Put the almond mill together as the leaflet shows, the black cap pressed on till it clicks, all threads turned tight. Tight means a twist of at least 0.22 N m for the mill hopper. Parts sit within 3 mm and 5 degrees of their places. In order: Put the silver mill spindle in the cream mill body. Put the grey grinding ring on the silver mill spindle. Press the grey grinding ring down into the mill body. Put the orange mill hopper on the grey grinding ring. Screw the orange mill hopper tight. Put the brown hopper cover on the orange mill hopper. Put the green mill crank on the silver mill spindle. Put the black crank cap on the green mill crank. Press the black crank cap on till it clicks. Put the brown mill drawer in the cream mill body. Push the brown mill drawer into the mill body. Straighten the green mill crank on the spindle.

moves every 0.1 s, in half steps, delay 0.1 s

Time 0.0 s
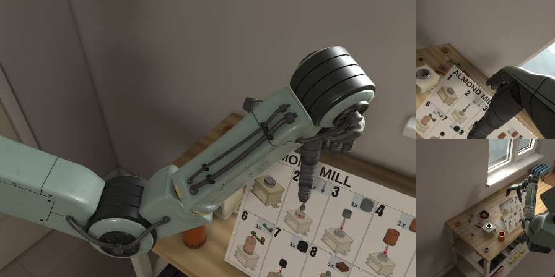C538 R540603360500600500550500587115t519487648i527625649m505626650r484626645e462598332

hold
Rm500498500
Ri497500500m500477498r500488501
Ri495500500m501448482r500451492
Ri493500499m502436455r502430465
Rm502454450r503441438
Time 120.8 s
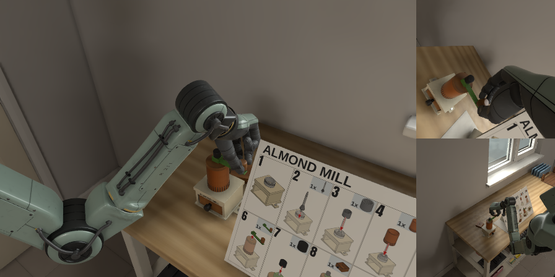C538 R510632396523597492534499594014t520538648i531571650m508571650r487549573e427628350

Rr500501497
Rr500501497
Rt501508498
Rt500504499i499498499m500498499r500500499
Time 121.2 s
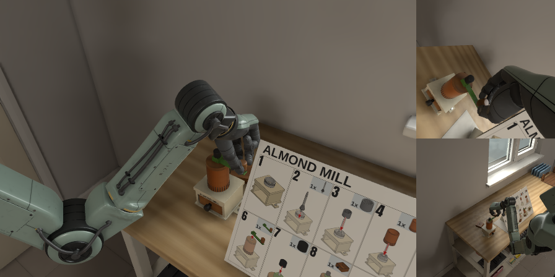C538 R510632396523597492535500594013t520539648i531571650m508570649r487550569e427628350

Rt500499500i499500500m501500500r500499502
Ri500501500m500501500
Rt500499500m500501500
Ri500501500m500501500
Rt500499500i500502500m500502500
Rt500495500i500506500m500507500r500500501
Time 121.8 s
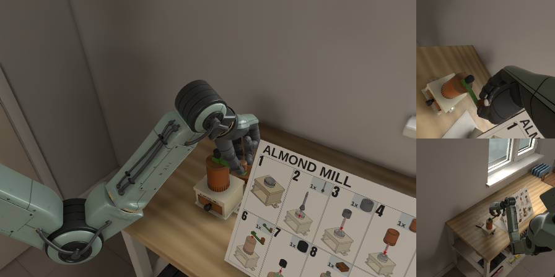C538 R510632396523597492534500594017t520537649i531573650m508572650r487549571e427628350

Ri500506500m500508500r500499504
Rt500497500m500505500r500499506
Rr500499506
Rt500501500r500500504
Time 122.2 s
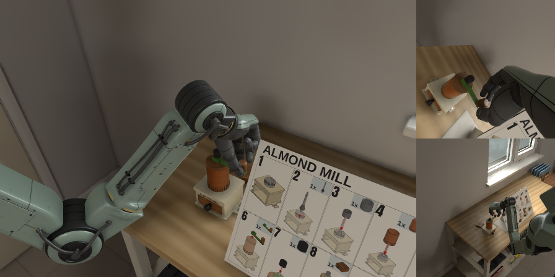C538 R510632396523597492534500594028t520532649i531579650m508579650r487548576e427628350

Rr500500503
hold
hold
R496484501
R491468502t500499500i500501500m500501500
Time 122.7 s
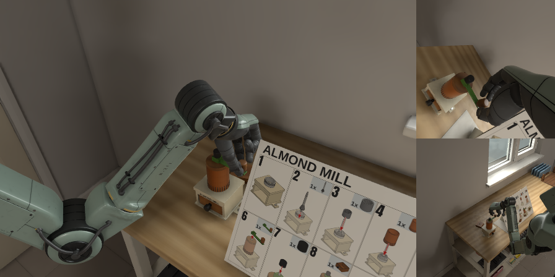C538 R510632396523597492534500594027t520533649i531579650m508579650r487548579e427628350

R487458504
R486456505t500498500i500501500m500502500
R486458505t500497500i500503500m500503500
R487464504t500499500i500501500m500501500
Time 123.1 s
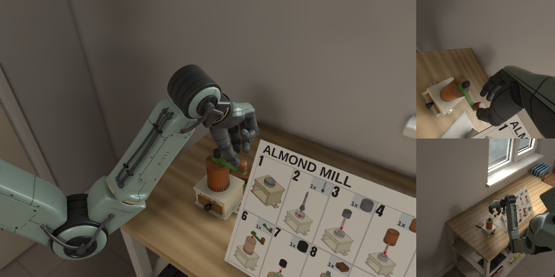C538 R508624397523597492534500594029t520532649i531580650m508580650r487548580e430626352

R484466504t500496500i500504500m500504500
R484466504t500499500i500501500m500501500
R484466504t500495500i500504500m500504500
R484466504t500499500i500501500m500501500
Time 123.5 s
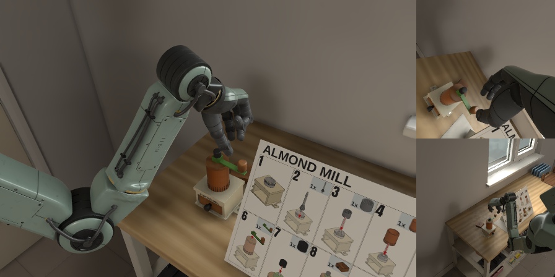C538 R504616398523597492534500594036t519529649i531584650m508584650r487548580e433624353

R484468504t500496500i500504500m500504500
R487472504t500494500i500505500m500505500
R493484501i500505500m500505500
hold
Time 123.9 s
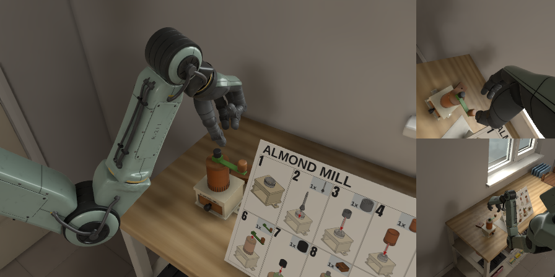C538 R501609399523597492534500594044t519525649i531588650m508588650r487548580e435622355

R500500500t500499500
hold
hold
hold
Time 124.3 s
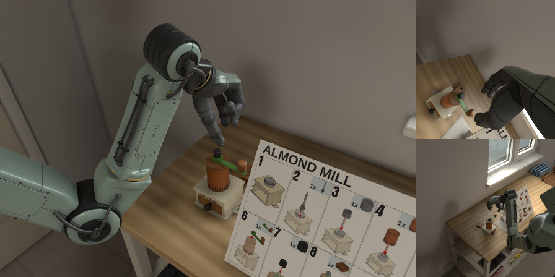C538 R501608399523597492534500594050t519521649i531591650m508591650r487548580e436622356

hold
hold
hold
hold
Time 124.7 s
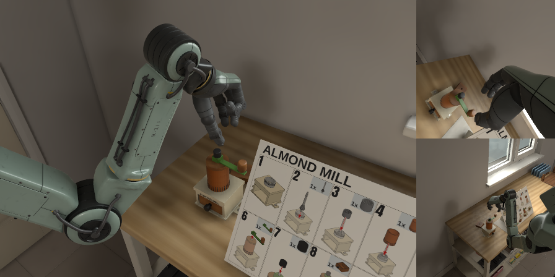C538 R501608399523597492534500594050t519521649i531591650m508591650r487548580e436622356

done
